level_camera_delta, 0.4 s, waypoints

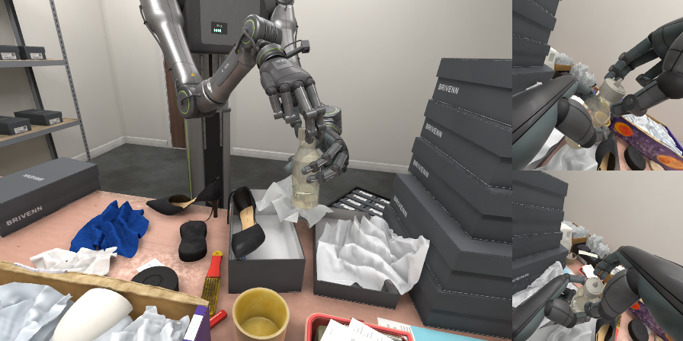R 108 144 524, 28 95 -15, 19 -21 -96, 62, tips 18 16 148, 28 96 149, 7 96 149, -12 48 78, -26 47 70. L 104 223 508, -74 40 -55, -54 15 83, 41, tips 19 -27 147, 28 -82 149, 7 -89 148, -12 -52 66, -26 -50 60. Camera 449, 2 41 91, 100 -4 0

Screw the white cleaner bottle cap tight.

R500500498512499491501t500500500i500500500m500500500r500500500l501499499 L496502508515500508486t502461487i498518495m499520494r500500500l501500500
